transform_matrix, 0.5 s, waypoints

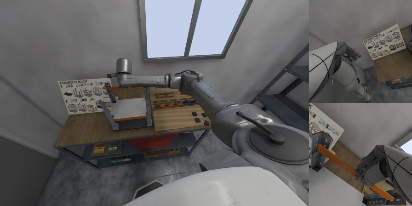R 756 -78 1137, 3 1 -100, 98 -18 3, 0, tips 17 43 134, 24 58 136, 7 58 135, -11 56 131. L 537 443 1433, 0 0 -100, -100 0 0, 104, tips 9 10 133, 25 -112 135, 7 -113 135, -11 -113 131. Base. Head -23 47. Camera 131 -28 1600, 63 -27 -73, -39 -92 0
right matrix: 0.180 0.983 0.029 0.756 0.984 -0.180 0.009 -0.078 0.014 0.027 -1.000 1.137; gripper: 0.000; thumb: 0.017 0.043 0.134; index: 0.024 0.058 0.136; middle: 0.007 0.058 0.135; ring: -0.011 0.056 0.131
left matrix: 0.000 -1.000 -0.003 0.537 -1.000 0.000 -0.002 0.443 0.002 0.003 -1.000 1.433; gripper: 0.104; thumb: 0.009 0.010 0.133; index: 0.025 -0.112 0.135; middle: 0.007 -0.113 0.135; ring: -0.011 -0.113 0.131
base: 0.000 0.000 0.000
head: -0.397 0.819

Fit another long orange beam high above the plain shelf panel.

right matrix: 0.180 0.983 0.046 0.768 0.983 -0.181 0.021 -0.084 0.029 0.041 -0.999 1.133; thumb: 0.016 0.057 0.128; index: 0.023 0.049 0.132; middle: 0.006 0.055 0.134; ring: -0.011 0.053 0.130
left matrix: 0.000 -1.000 -0.001 0.536 -1.000 0.000 0.000 0.442 0.000 0.001 -1.000 1.434
head: -0.400 0.820
